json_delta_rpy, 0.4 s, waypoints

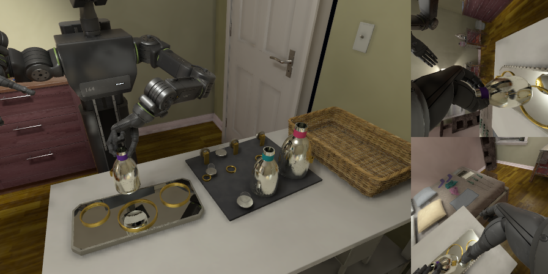R 445 -269 374, 55 57 -61, 44 -82 -37, 81, tips 13 -10 103, 18 89 104, 3 90 105, -11 90 102, -24 88 86. L 549 -53 215, 47 -36 -81, 61 80 0, 23, tips 13 -22 104, 19 -57 105, 5 -58 105, -8 -36 47, -18 -35 43. Base. Camera 1203 -150 673, -73 41 -55, 49 87 0

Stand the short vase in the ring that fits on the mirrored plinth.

{"right": {"position": {"x": 0.0, "y": -0.5, "z": -0.1}, "rotation": {"roll": -0.1, "pitch": 0.1, "yaw": 0.1}}, "left": {"position": {"x": -5.2, "y": -88.1, "z": -26.6}, "rotation": {"roll": 0.0, "pitch": -0.1, "yaw": -17.4}, "grip": 0.11, "thumb": {"thumb_x": 0.3, "thumb_y": -14.1, "thumb_z": -3.9}, "index": {"index_x": -0.9, "index_y": 7.0, "index_z": -1.9}, "middle": {"middle_x": 0.0, "middle_y": 7.1, "middle_z": -2.1}, "ring": {"ring_x": -0.2, "ring_y": 0.6, "ring_z": -0.3}, "little": {"little_x": 0.6, "little_y": 0.8, "little_z": 0.6}}, "base": {"forward": 0.1, "left": 0.0, "turn_left": 0.0}}
